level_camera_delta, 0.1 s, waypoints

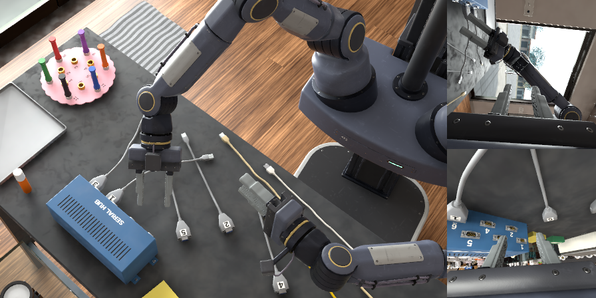R -133 1144 579, -4 69 -72, 100 1 -5, 49. L 63 983 529, -68 0 74, 0 -100 0, 33. Camera 2070, 2 85 53, 100 -2 0

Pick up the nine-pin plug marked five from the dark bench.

R545519476502474500500 L500500500500501500500
